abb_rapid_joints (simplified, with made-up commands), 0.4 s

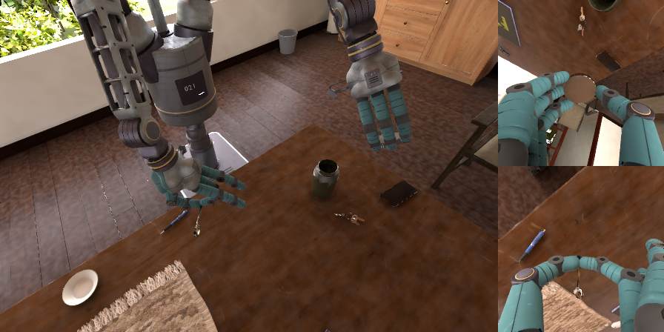R joints -6 56 -32 96 43 28 -106, 734 -277 107, 14 19 -97, 54 81 24, 0, tips 0 -17 209, 37 148 219, 0 8 210, -37 148 219. L joints 3 53 1 73 134 -24 158, 1022 244 318, 56 2 -83, -52 79 -33, 69, tips 0 47 232, 37 -38 232, 0 -50 235, -37 -31 231. Torso joints 237. Camera 1240 -370 812, -58 34 -74, 59 81 -8
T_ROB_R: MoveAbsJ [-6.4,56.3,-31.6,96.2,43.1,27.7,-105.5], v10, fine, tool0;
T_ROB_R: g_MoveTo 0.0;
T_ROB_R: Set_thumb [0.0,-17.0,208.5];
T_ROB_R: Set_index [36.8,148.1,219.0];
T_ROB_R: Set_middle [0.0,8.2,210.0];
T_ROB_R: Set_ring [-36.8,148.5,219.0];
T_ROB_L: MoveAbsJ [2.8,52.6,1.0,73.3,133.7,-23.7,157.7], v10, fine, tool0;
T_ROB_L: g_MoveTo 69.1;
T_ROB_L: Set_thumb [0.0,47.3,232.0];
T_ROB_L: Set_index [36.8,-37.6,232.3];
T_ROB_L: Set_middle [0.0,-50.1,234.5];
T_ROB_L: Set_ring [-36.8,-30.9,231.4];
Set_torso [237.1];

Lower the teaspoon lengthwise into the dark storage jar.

T_ROB_R: MoveAbsJ [-0.5,47.1,-22.1,102.2,57.6,26.8,-105.3], v300, fine, tool0;
T_ROB_R: Set_thumb [0.0,-13.6,206.3];
T_ROB_R: Set_middle [0.0,4.9,208.9];
T_ROB_R: Set_ring [-36.9,148.4,219.0];
T_ROB_L: MoveAbsJ [2.7,52.6,1.0,73.3,133.6,-23.7,157.7], v10, fine, tool0;
T_ROB_L: g_MoveTo 54.2;
T_ROB_L: Set_thumb [0.0,26.4,227.3];
T_ROB_L: Set_index [36.9,-26.8,229.2];
T_ROB_L: Set_middle [0.0,-26.2,229.4];
T_ROB_L: Set_ring [-36.9,-30.3,230.9];
